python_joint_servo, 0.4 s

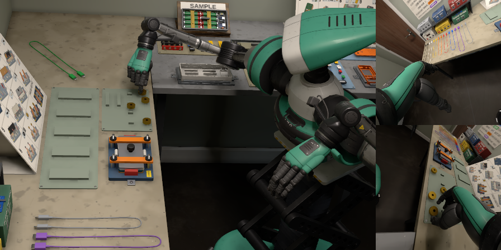R joints -6 61 44 94 95 -95 -56, 398 -517 34, -1 1 -100, 68 73 0, 23, tips 15 20 124, 16 73 126, 6 44 74, -10 40 66, -21 39 59. L joints 116 91 -59 127 95 -95 36, 399 327 258, 0 -1 -100, -100 1 0, 96, tips 15 12 123, 21 -106 124, 4 -106 125, -13 -107 122, -28 -104 102. Torso joints 172. Base. Camera 1270 1199 1247, -43 -69 -58, -88 47 10
right.servo_j([-0.101, 1.070, 0.773, 1.635, 1.664, -1.650, -0.985])
right.gripper.move(0.023)
right.move_thumb(0.015, 0.020, 0.124)
right.move_index(0.016, 0.073, 0.126)
right.move_middle(0.006, 0.044, 0.074)
right.move_ring(-0.010, 0.040, 0.066)
right.move_little(-0.021, 0.039, 0.059)
left.servo_j([2.018, 1.588, -1.036, 2.210, 1.660, -1.652, 0.631])
left.gripper.move(0.096)
left.move_thumb(0.015, 0.012, 0.123)
left.move_index(0.021, -0.106, 0.124)
left.move_middle(0.004, -0.106, 0.125)
left.move_ring(-0.013, -0.107, 0.122)
left.move_little(-0.028, -0.104, 0.102)
torso.move(0.172)
base.move(0.000, 0.000, 0.000)

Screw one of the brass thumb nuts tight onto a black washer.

right.servo_j([-0.101, 1.066, 0.762, 1.632, 1.659, -1.642, -1.011])
right.move_thumb(0.015, 0.021, 0.124)
right.move_index(0.015, 0.073, 0.126)
right.move_ring(-0.010, 0.040, 0.065)
